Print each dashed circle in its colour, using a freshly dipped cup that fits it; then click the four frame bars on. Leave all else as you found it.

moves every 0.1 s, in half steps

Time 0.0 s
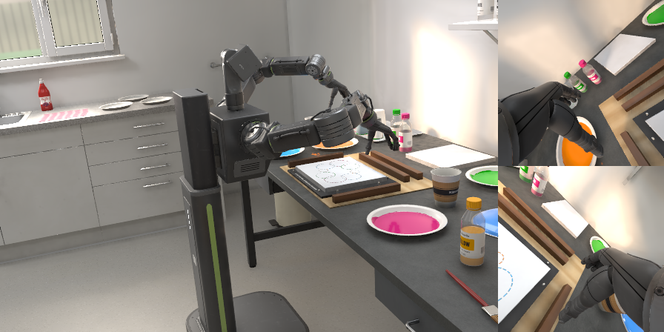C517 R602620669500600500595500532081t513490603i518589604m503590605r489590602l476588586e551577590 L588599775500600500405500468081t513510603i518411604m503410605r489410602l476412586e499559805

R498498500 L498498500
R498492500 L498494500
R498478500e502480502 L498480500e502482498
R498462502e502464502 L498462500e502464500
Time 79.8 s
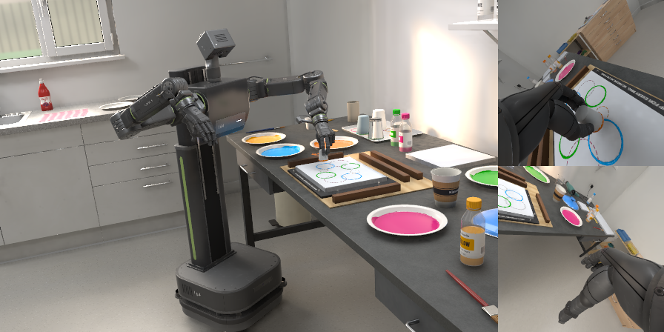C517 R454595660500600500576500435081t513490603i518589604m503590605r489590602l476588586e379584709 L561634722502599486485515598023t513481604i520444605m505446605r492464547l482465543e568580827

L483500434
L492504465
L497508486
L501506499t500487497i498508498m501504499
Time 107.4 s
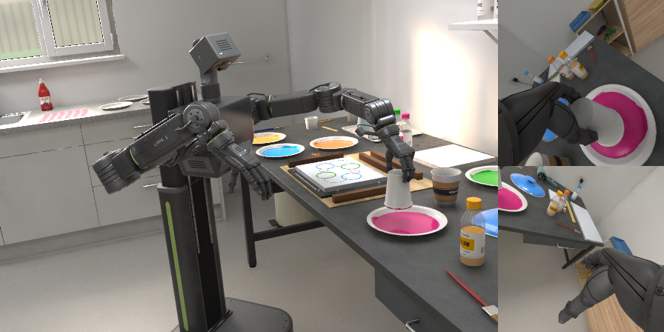C517 R492595523500600500587500451081t513490603i518589604m503590605r489590602l476588586e408585558 L599621600500600500456500590053t513493605i520428605m505428605r491464547l482465543e565575694

B512484505
B508490503
hold
hold
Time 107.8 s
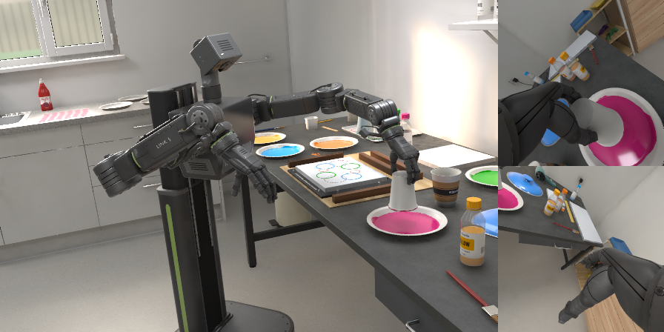C517 R494595519500600500588500452081t513490603i518589604m503590605r489590602l476588586e410585552 L600621597500600500456500590053t513493605i520428605m505428605r491464547l482465543e566575690

hold
hold
hold
L492508503
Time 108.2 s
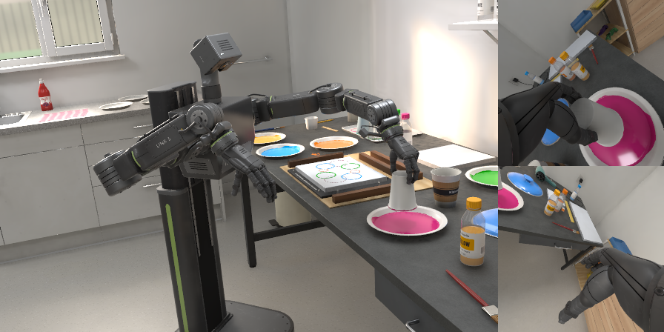C517 R494595520500600500588500452081t513490603i518589604m503590605r489590602l476588586e410584552 L600621597500600500456500590053t513493605i520428605m505428605r491464547l482465543e566575689

L485518506
L484538509
L488554508
L493556505
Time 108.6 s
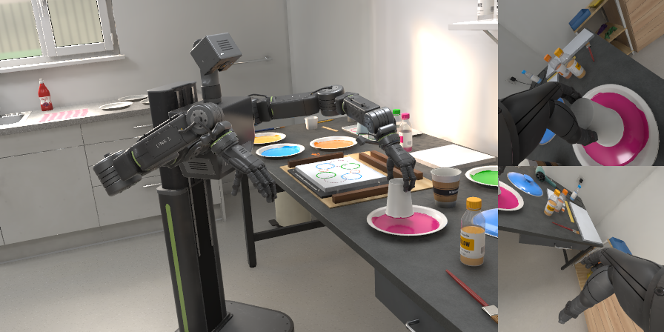C517 R494595520500600500588500452081t513490603i518589604m503590605r489590602l476588586e410584552 L598628598500600500456500590053t513493605i520428605m505428605r491464547l482465543e566577691

L497546502
L498534501
L499526503500498500500
L499516503
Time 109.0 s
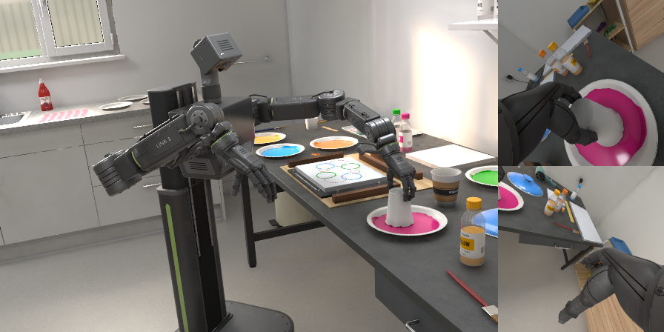C517 R494595520500600500588500452081t513490603i518589604m503590605r489590602l476588586e410584552 L598635598500600500455500589053t513493605i520428605m505428605r491464547l482465543e567581691

L498504504
L498490504500502500500
L498472504
L499444506500504500500e498472504
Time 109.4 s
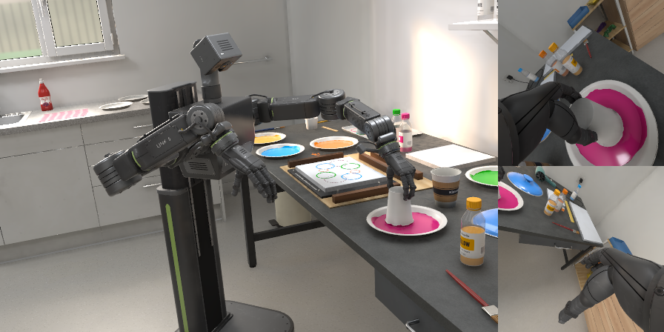C517 R494595520500600500588500452081t513490603i518589604m503590605r489590602l476588586e410584552 L598632598500600500456500590053t512493605i520428605m505428605r491464547l482465543e567581691

L494424516500508500500e500460514
L486430539500510500500
L476452567500514500500
L466476596498516501500
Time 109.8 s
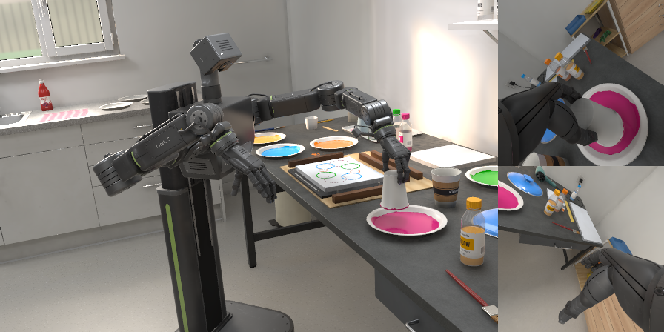C517 R494595520500600500588500452081t513490603i518589604m503590605r489590602l476588586e410585552 L595622605500600500462500592053t512493605i520428605m505428605r491464547l482465543e568574698

L460488618498518501500
L456494627498520501500
L454496631501520502500e495500630
L453496629501520502500e485502627
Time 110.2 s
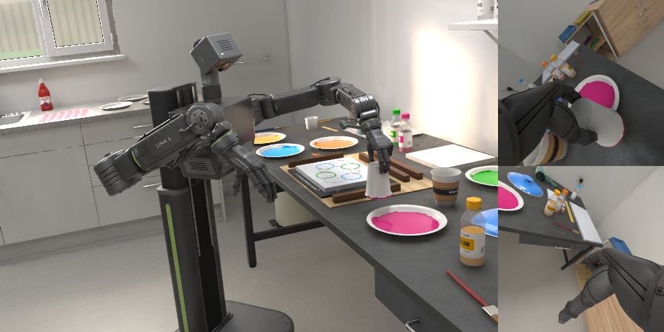C517 R494595520500600500588500452081t513490603i518589604m503590605r489590602l476588586e410585552 L588621627501600499473501596053t512493605i520428605m505428605r491464547l482465543e569574721

L451498631501520502500e475504626
L453498629501520502500
L454498631501520502500
L454498631501522502500
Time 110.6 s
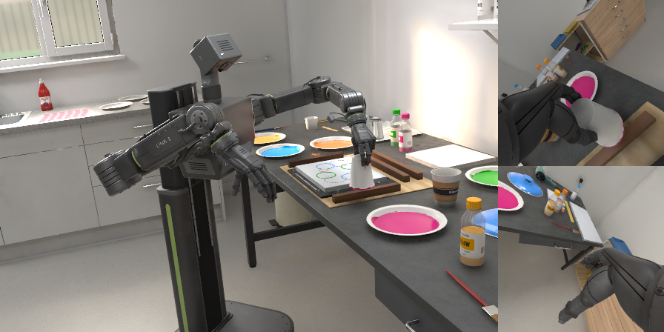C517 R494595520500600500588500452081t513490603i518589604m503590605r489590602l476588586e410585552 L580620649501600499484501599053t512493605i520428605m505428605r491464547l482465543e564576743

L454498631501522502500
L454498631502520503500
L453498629502520503500
L455498625501520502500
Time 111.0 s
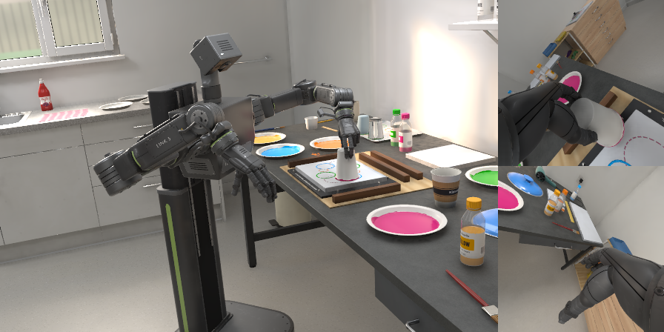C517 R494595520500600500588500452081t513490603i518589604m503590605r489590602l476588586e410585552 L572620672500600499497501600053t512493605i520428605m505428605r491464547l482465543e552580763

L457498617501518502500
L465498594501516502500
L474502569
L486506539503506501500
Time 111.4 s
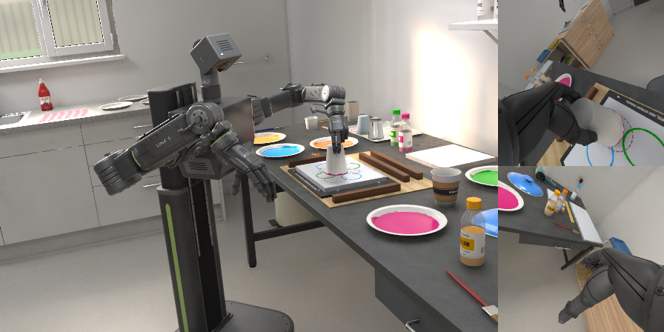C517 R494595520500600500588500452081t513490603i518589604m503590605r489590602l476588586e410584552 L567620687500600499505501600053t512493605i520428605m505428605r491464547l482465543e539584776

L494510519
hold
hold
L498500501
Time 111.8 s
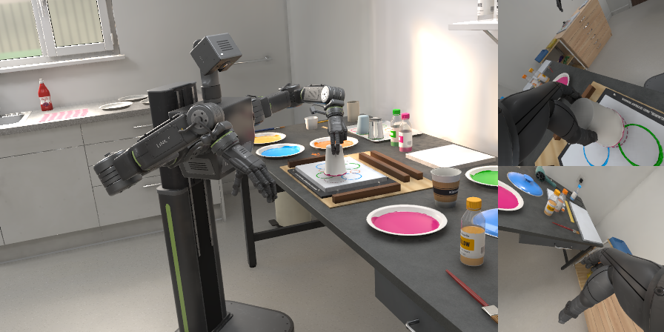C517 R494595520500600500588500452081t513490603i518589604m503590605r489590602l476588586e410584552 L566621688500600500506500600053t512493605i520428605m505428605r491464547l482465543e537585777

hold
hold
hold
hold
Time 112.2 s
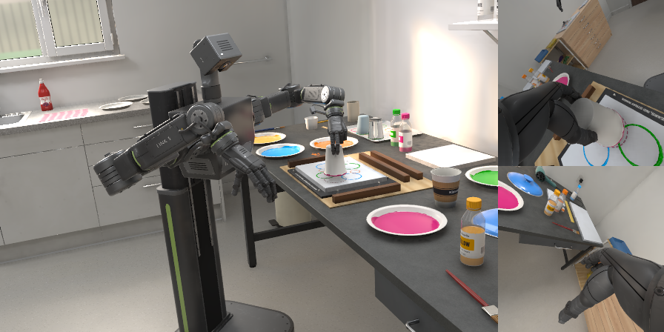C517 R494595520500600500588500452081t513490603i518589604m503590605r489590602l476588586e410584552 L566621688500600500506500600053t512493605i520428605m505428605r491464547l482465543e537585777

L500500500
hold
hold
hold
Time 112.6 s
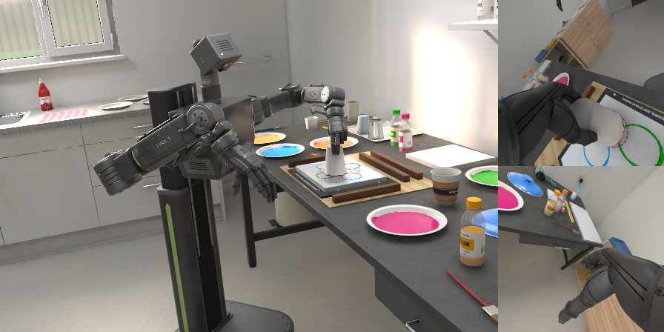C517 R494595520500600500588500452081t513490603i518589604m503590605r489590602l476588586e410584552 L566621688500600500506500600053t512493605i520428605m505428605r491464547l482465543e537585777

L497508502
L495518503
L498524504
L499524503
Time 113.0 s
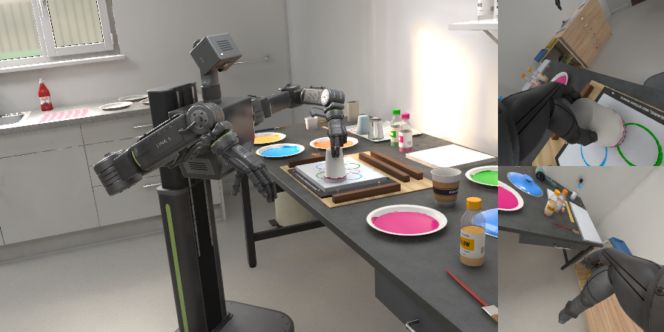C517 R494595520500600500588500452081t513490603i518589604m503590605r489590602l476588586e410584552 L566624688500600500506500600053t512493605i520428605m505428605r491464547l482465543e537585777

L498520501
L498516501
L498512501
L498510501
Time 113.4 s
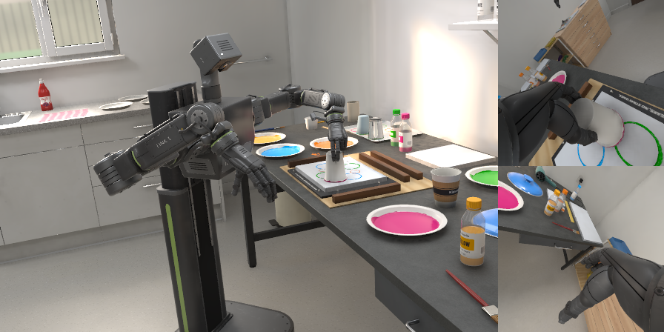C517 R494595520500600500588500452081t513490603i518589604m503590605r489590602l476588586e410584552 L566627688500600500506500600053t512493605i520428605m505428605r491464547l482465543e537585777

hold
hold
L499498503
L499490503
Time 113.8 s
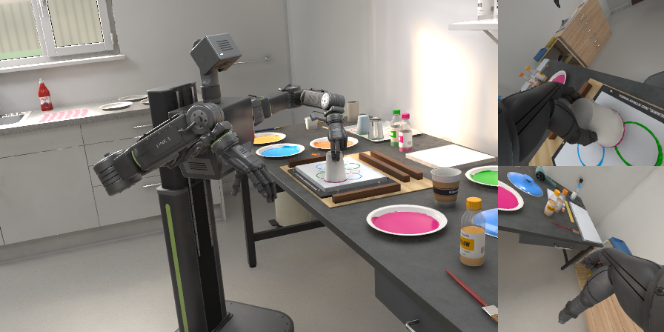C517 R494595520500600500588500452081t513490603i518589604m503590605r489590602l476588586e410584552 L566627688500600500506500600053t512493605i520428605m505428605r491464547l482465543e537585777

L500480500500498500500
L502470492500494500500t503479497
L507466471500492500500
L516470445499488498500
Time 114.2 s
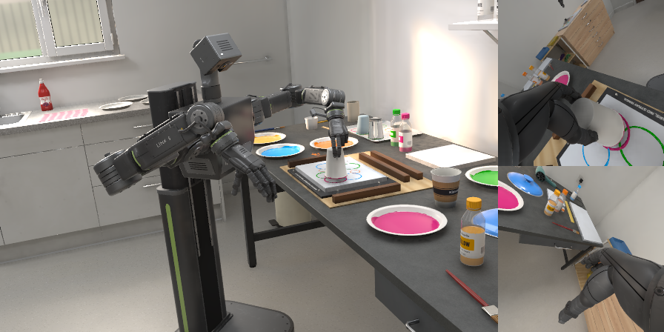C517 R494595520500600500588500452081t513490603i518589604m503590605r489590602l476588586e410584552 L567622685500600501502499600053t514493605i520428605m505428605r491464547l482465543e538585776

L528480417499486498500e567472439
L533490397500486500500e582470422
L538494386500486500500t500479497e585470408
L538498382499486498500e579476400
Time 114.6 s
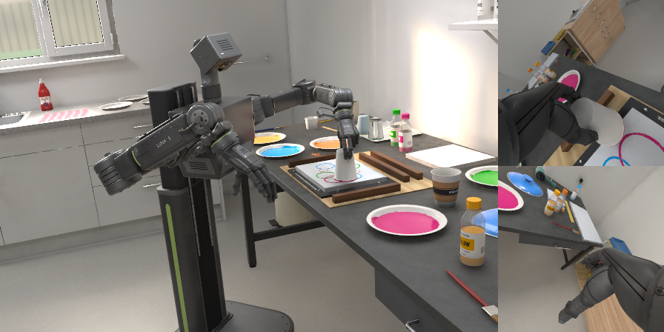C517 R494595520500600500588500452081t513490603i518589604m503590605r489590602l476588586e410584552 L573621667500600501494499600053t514493604i520428605m505428605r491464547l482465543e551580764

L539498381499484498500e571478395
L539500381499484498500e564482388
L538500379497484499500e554480385
L538500379497484499500
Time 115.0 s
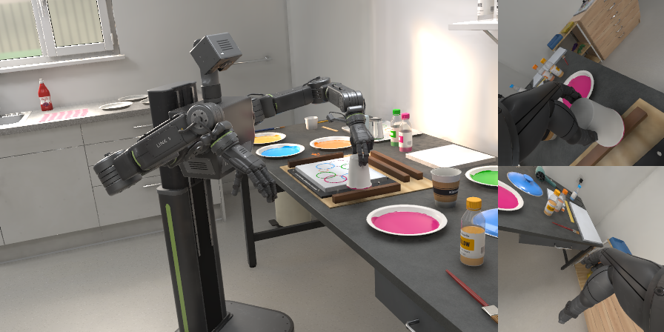C517 R494595520500600500588500452081t513490603i518589604m503590605r489590602l476588586e410584552 L581621646499600501484499599053t513493604i520428605m505428605r491464547l482465543e563576745

L539498381498484497500
L539498381498486497500
L540498382499486498500
L540500382499484498500
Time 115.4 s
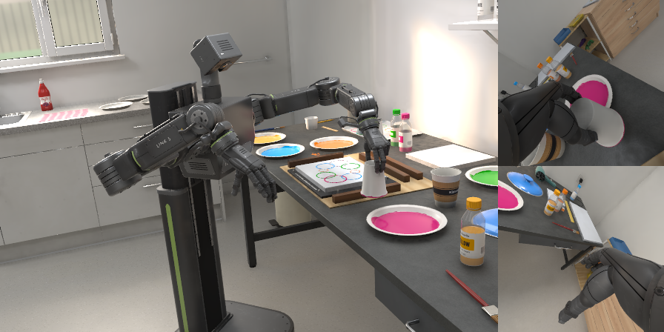C517 R494595520500600500588500452081t513490603i518589604m503590605r489590602l476588586e410585552 L588621625499600501476499597053t513493604i520428605m505428605r491464547l482465543e569574723

L540500382499484498500
L539500384498484497500e494500371
L535504396498486497500e488506380
L531512411498488497500e482510393
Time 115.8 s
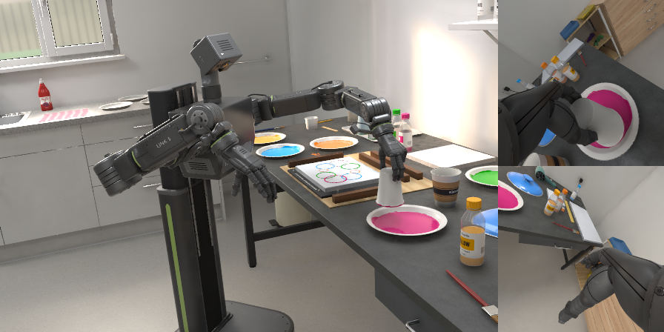C517 R494595520500600500588500452081t513490603i518589604m503590605r489590602l476588586e410585552 L594621605500600501467499594053t513493604i520428605m505428605r491464547l482465543e569575701

L521534439499492498500
L513554467
L506558488
L503550498499498498500
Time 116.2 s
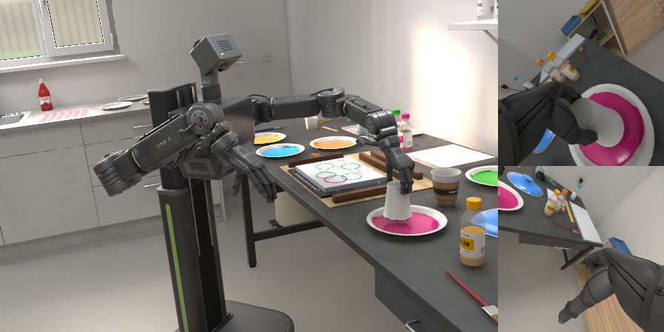C517 R494595520500600500588500452081t513490603i518589604m503590605r489590602l476588586e410585552 L597630598500600501465499593053t513493604i520428605m505428605r491464547l482465543e567579691

L499538503
L497528502
L498516504
hold
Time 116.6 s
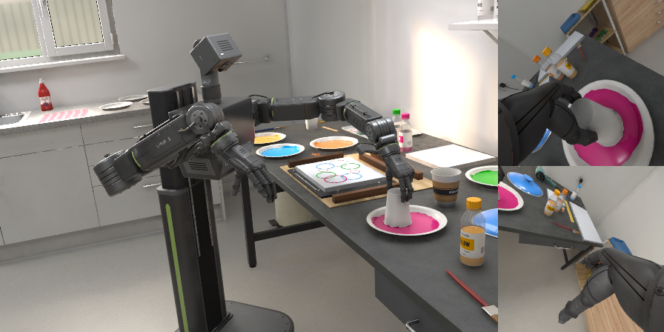C517 R494595520500600500588500452081t513490603i518589604m503590605r489590602l476588586e410585552 L597635598500600501464499593053t513493604i520428605m505428605r491464547l482465543e567582691

L499490503
L499474503
L499450503
L498432508e497462507
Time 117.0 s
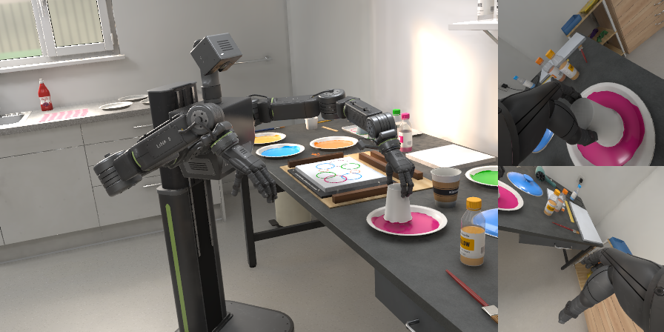C517 R494595520500600500588500452081t513490603i518589604m503590605r489590602l476588586e410585552 L597629598500600501464499593053t513493604i520428605m505428605r491464547l482465543e567581691

L498434526e501460523
L498446547t500479498e507468546
L501468575500498500500
L502482598
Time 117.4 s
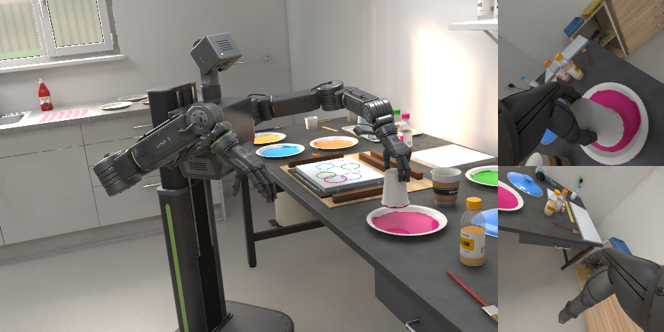C517 R494595520500600500588500452081t513490603i518589604m503590605r489590602l476588586e410585552 L597621607501600500463500593053t512493605i520428605m505428605r491464547l482465543e568575699

L501494614
L499498619
L501500614e498500606
L500500602e493500592
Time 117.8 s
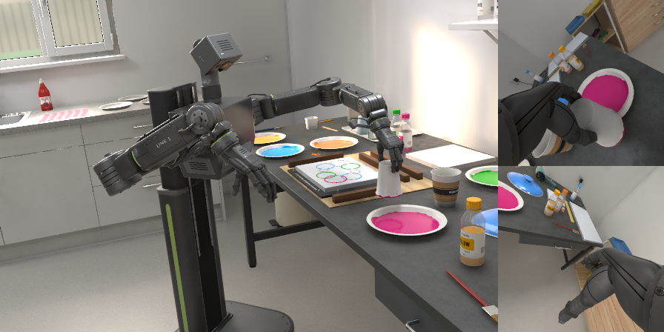C517 R494595520500600500588500452081t513490603i518589604m503590605r489590602l476588586e410585552 L597621626501600500463500593053t512493605i520428605m505428605r491464547l482465543e569574718

L498500579e492498569
L499500554
L499500530
hold
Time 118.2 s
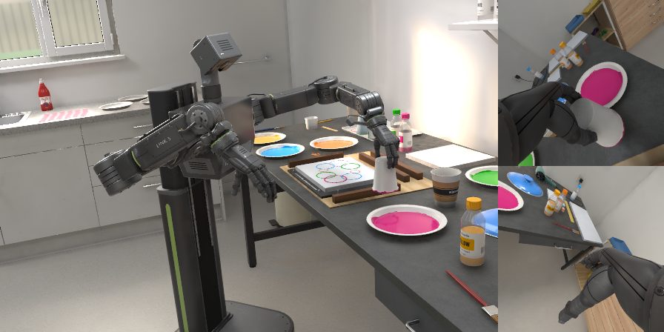C517 R494595520500600500588500452081t513490603i518589604m503590605r489590602l476588586e410584552 L597621635501600500463500593053t512493605i520428605m505428605r491464547l482465543e568574728

L499498506
hold
hold
hold
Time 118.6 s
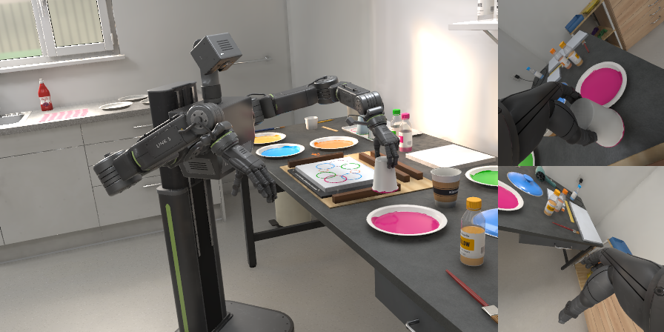C517 R494595520500600500588500452081t513490603i518589604m503590605r489590602l476588586e410584552 L597621635500600501463500593053t512493605i520428605m505428605r491464547l482465543e568574729

hold
L501498504
hold
Lt502479497
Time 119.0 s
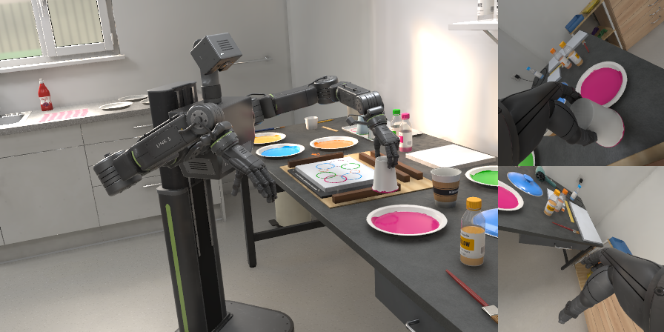C517 R494595520500600500588500452081t513490603i518589604m503590605r489590602l476588586e410584552 L597621636500600501463500593053t512493605i520428605m505428605r491464547l482465543e568574729

hold
hold
B499502499
B496506498
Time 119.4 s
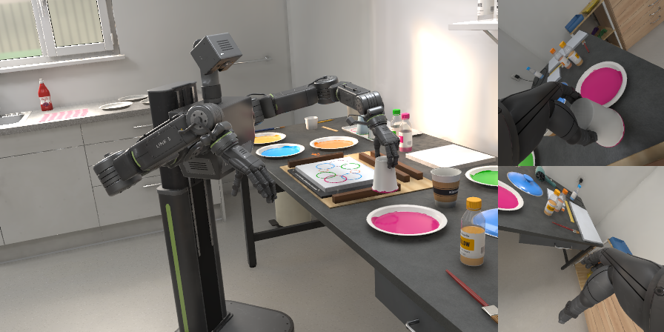C517 R494595520500600500588500452081t513490603i518589604m503590605r489590602l476588586e410584552 L597621636500600501463499593053t512493604i520428605m505428605r491464547l482465543e568574729

B491512496
B486518494
B481524491
B477530489
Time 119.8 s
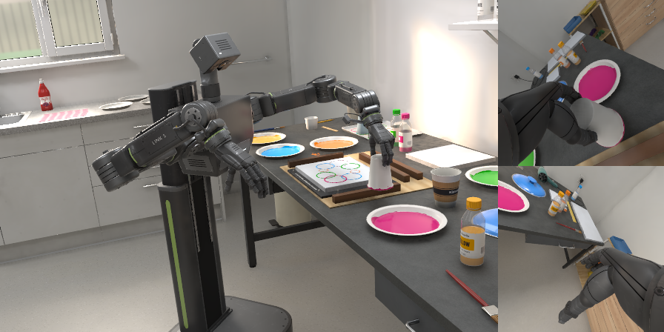C517 R488595530500600500587500450081t513490603i518589604m503590605r489590602l476588586e406585562 L595621644500600501465499594053t512493604i520428605m505428605r491464547l482465543e567574737

B473536488
L500500503 B470541486
B467545484
B465548483
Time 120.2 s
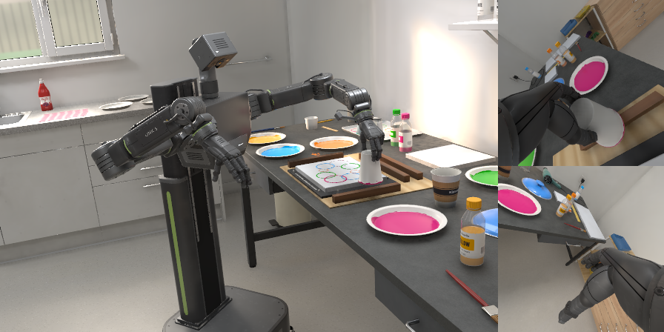C517 R479595551500600500584500446081t513490603i518589604m503590605r489590602l476588586e398584586 L590621660500600501470499595053t512493604i520428605m505428605r491464547l482465543e567574753

B462551482
B460554481
B459556480
B458557480
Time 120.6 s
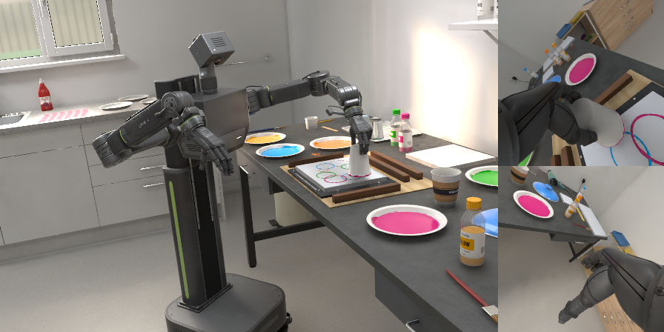C517 R468595580500600500581500441081t513490603i518589604m503590605r489590602l476588586e390584618 L585621681500600501475500597053t512493604i520428605m505428605r491464547l482465543e568574775

B458557480
B458557480
B459555481
B461553482
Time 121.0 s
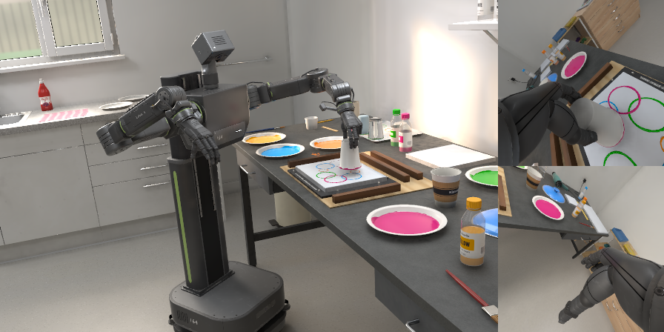C517 R458595609500600500577500437081t513490603i518589604m503590605r489590602l476588586e383584652 L582621704500600501481500598053t512493604i520428605m505428605r491464547l482465543e570574798

B463551482
B465548483
B467544485
B471539486
